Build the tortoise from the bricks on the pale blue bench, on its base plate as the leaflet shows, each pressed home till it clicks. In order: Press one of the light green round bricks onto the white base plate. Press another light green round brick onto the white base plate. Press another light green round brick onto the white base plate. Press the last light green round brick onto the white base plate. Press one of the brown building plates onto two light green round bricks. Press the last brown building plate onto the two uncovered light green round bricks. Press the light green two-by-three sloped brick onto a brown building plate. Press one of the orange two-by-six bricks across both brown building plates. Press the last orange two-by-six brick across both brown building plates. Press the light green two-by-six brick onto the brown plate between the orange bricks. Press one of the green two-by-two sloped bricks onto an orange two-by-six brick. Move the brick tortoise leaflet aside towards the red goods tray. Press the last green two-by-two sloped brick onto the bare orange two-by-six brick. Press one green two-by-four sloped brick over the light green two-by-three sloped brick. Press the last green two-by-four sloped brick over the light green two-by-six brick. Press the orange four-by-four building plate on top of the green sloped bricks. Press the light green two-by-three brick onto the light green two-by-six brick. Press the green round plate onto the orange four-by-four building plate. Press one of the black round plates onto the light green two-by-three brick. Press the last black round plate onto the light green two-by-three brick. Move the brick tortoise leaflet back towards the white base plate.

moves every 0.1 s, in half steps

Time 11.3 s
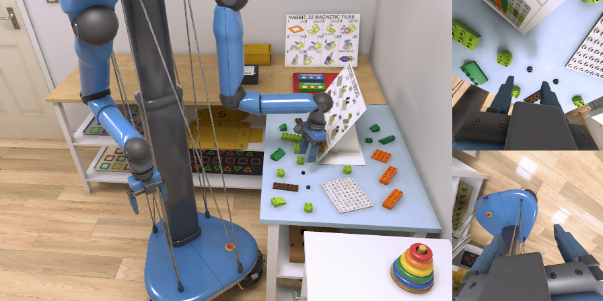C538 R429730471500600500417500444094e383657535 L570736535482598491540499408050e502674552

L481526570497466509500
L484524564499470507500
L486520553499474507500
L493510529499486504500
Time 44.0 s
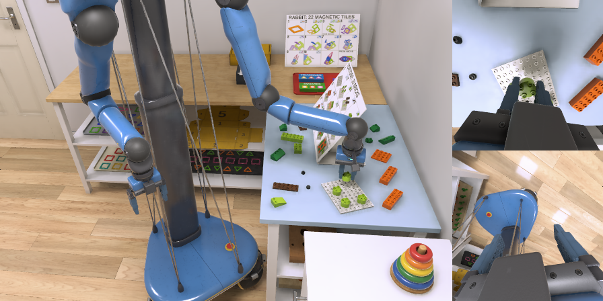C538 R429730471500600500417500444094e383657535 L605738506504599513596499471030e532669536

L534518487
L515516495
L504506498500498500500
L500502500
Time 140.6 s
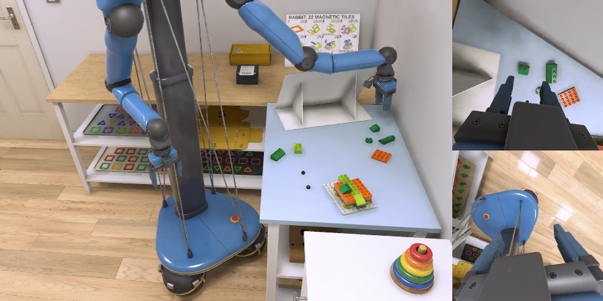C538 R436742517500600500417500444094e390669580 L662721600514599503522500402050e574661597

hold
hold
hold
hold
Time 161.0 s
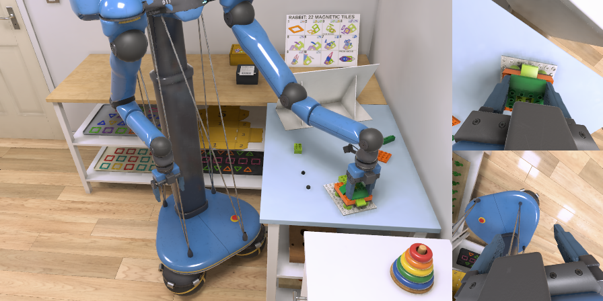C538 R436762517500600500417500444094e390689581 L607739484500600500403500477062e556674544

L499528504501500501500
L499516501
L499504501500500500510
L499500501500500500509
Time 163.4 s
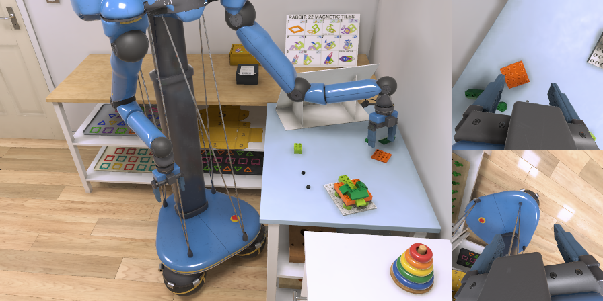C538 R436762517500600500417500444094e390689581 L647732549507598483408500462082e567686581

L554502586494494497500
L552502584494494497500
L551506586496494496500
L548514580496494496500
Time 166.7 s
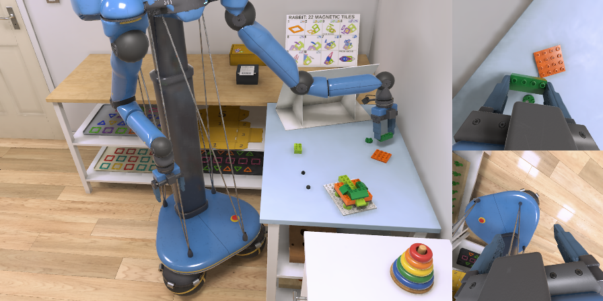C538 R436762517500600500417500444094e390689581 L655738566511597477409501458062e571684591

L438484420499508501500
L438486420500506500500
L438486420500506500500
L439484421499508501500
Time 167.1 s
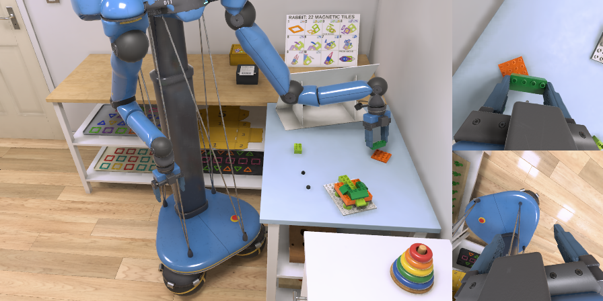C538 R436762517500600500417500444094e390689581 L643735551511597477408501462062e561691584

L439484421499508501500
L438486420500508500500
L438486420500506500500
L439484421499506501500
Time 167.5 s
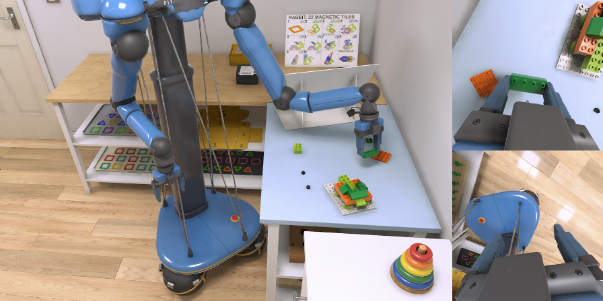C538 R436762517500600500417500444094e390689581 L628732531509597476405501468062e553694579

L439484421499508501500
L439484421499508501500
L438484420500508500500
L439486421500506500500
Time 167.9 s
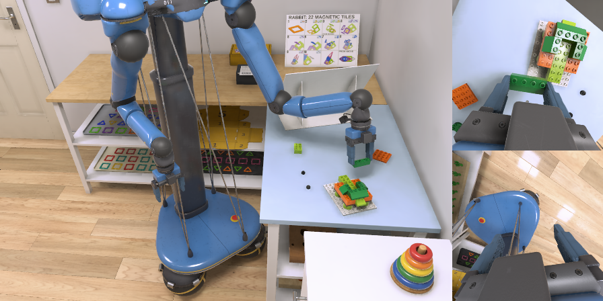C538 R436762517500600500417500444094e390689581 L614728514508597475404501473062e548695573

L442488424500506500500
L447492431499506501500
L461506450499506501500
L478518471
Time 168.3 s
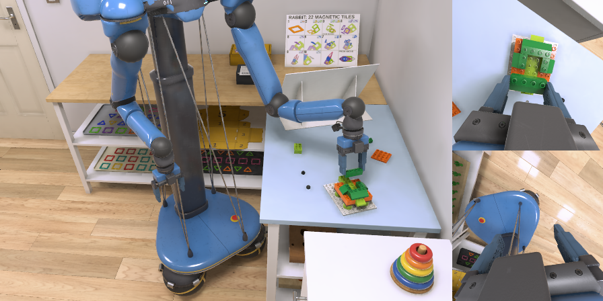C538 R436762517500600500417500444094e390689581 L604728501506597475403500477062e545695567

L490516488
L496506496500500500500
L499502499
hold
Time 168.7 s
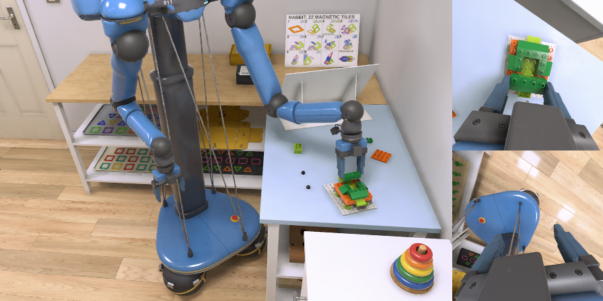C538 R436762517500600500417500444094e390689581 L603730500506597475403500477062e544695567

hold
hold
L500508500
L497518500
L497522500
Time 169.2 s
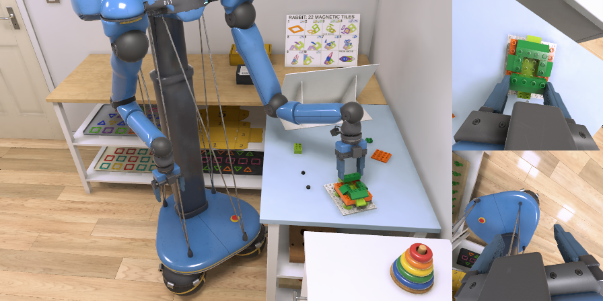C538 R436762517500600500417500444094e390689581 L603732500506597475403500477062e543695567

L500520500500498500500
L501518499
L501518499
L501512499
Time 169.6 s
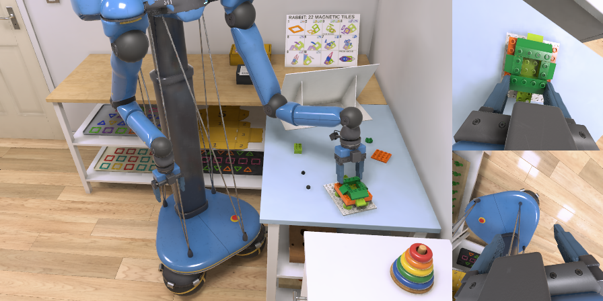C538 R436762517500600500417500444094e390689581 L603736499506597475403500476062e543696568

L500512500
L500522500501500501500
L499534501
L499538501
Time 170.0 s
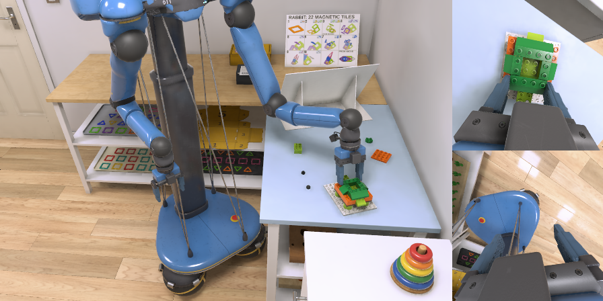C538 R436762517500600500417500444094e390689581 L603738499507596475403500476062e543696568

hold
hold
L499516501
L499504501501500501510
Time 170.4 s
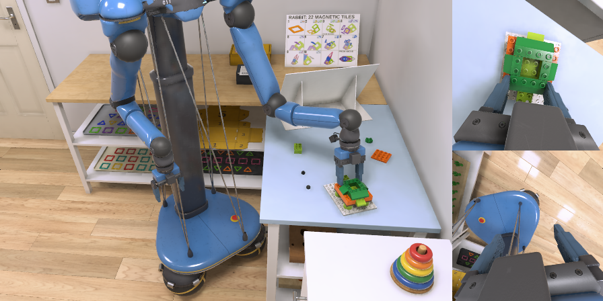C538 R436762517500600500417500444094e390689581 L603738499507596475403500476062e543696568

L497500500501500501509
hold
hold
L499500501
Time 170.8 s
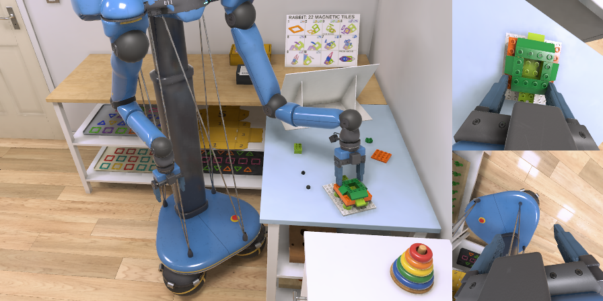C538 R436762517500600500417500444094e390689581 L603738499506597475403500476070e542696568

hold
L501494501
L504474504
L512454511503496500500
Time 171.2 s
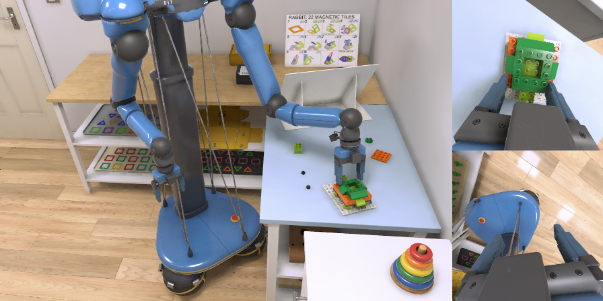C538 R436762517500600500417500444094e390689581 L603737500506597475403500476071e543696568

L534462537506486503503
L557482562509478503500
L569500575510474504500
L571510577510472504500
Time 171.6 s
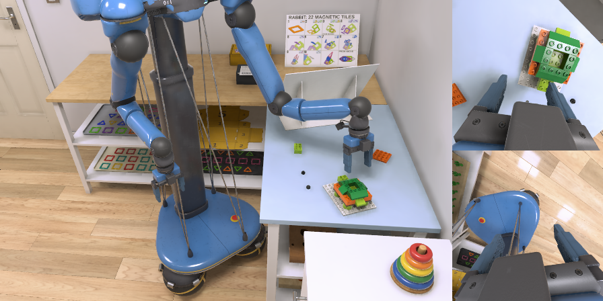C538 R436762517500600500417500444094e390689581 L614731511507598482407500462074e549694569

L568514577510472504500
L566514576510472504500
L569512575509472505500
L568512577509474505500
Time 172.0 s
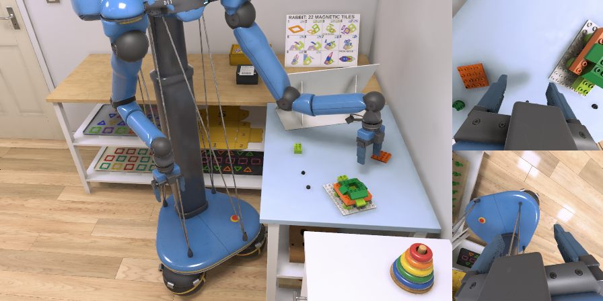C538 R436762517500600500417500444094e390689581 L629734528506599490417500444074e557690572

L568512577509474505500
L568512574509472505500
L565514571507474507500
L557516565506476505500
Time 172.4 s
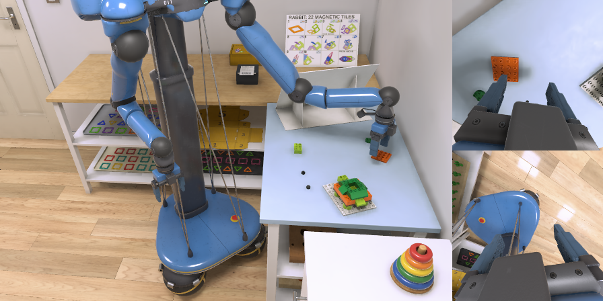C538 R436762517500600500417500444094e390689581 L644737544502600497430499428074e568683575

L546520551504482504500
L531522534506488503500
L515514519503494500500
L504504504500498500500
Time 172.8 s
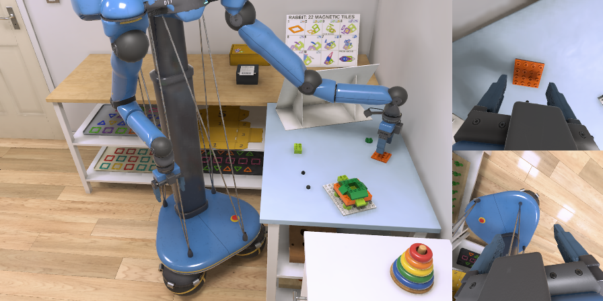C538 R436762517500600500417500444094e390689581 L652741553500600500438500421074e576677577

hold
hold
L499526499
L500550497500498500500
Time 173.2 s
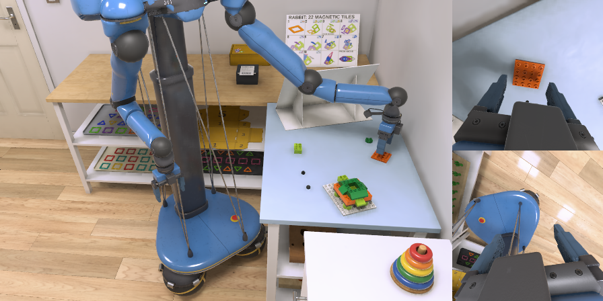C538 R436762517500600500417500444094e390689581 L652744552500600500438500421074e576676577

L500544497
L501526499
L500514500
L499508501
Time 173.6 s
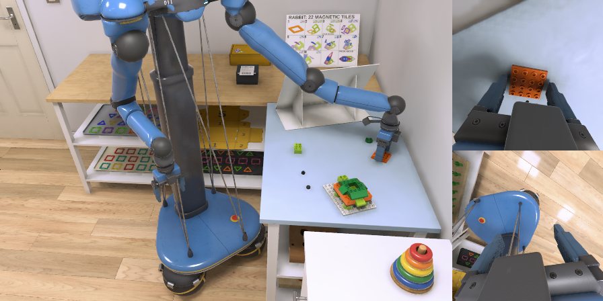C538 R436762517500600500417500444094e390689581 L652751552499600500439500421074e578674576

hold
hold
L500500500500500500460
L499500499500500500460
L499498499500500500460
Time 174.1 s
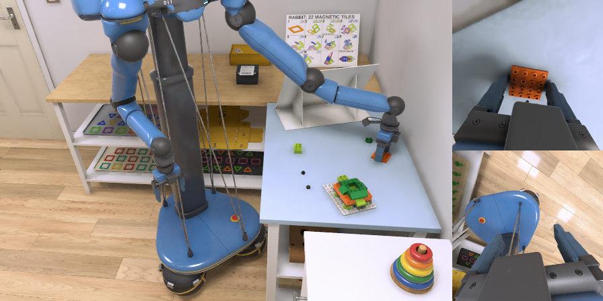C538 R436762517500600500417500444094e390689581 L652751552500600500439500421074e577675576

L500498500
L500500500500500500460
L500500500500500500460
L500496500500500500490
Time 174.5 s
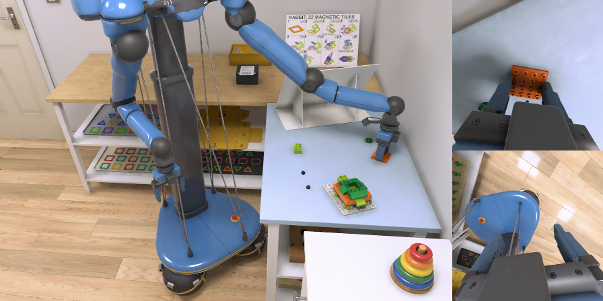C538 R436762517500600500417500444094e390689581 L651751552500600500439500421056e578674576

L499472499500502500490
L494448492500504500490
L475444468500510500500
L457450443500516500500
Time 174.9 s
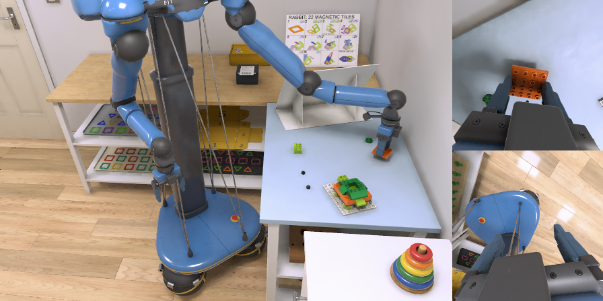C538 R436762517500600500417500444094e390689581 L649742549500600500436500423056e574678575

L445460430500522500500
L442468424500524500500
L442474424500524500500
L442474424500524503500
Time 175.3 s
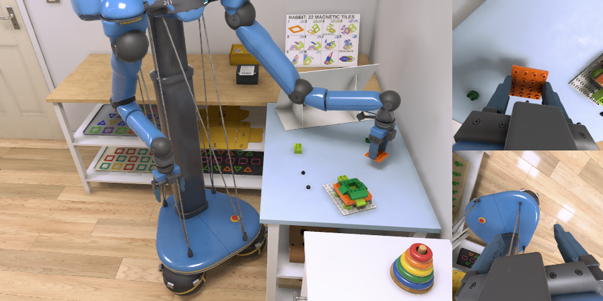C538 R436762517500600500417500444094e390689581 L637735533501600500424501435056e566683569

L441474423500526503500
L441474423500526500500
L441476423500524500500
L442478421500524500500
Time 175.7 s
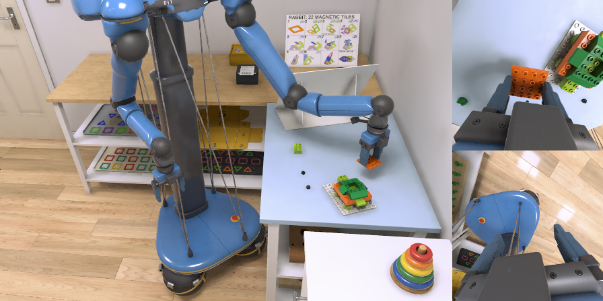C538 R436762517500600500417500444094e390689581 L624729516500600501413500451056e560684562

L442482421500526500500
L441486423499526501500
L444490426499524501500
L448498432500520500500
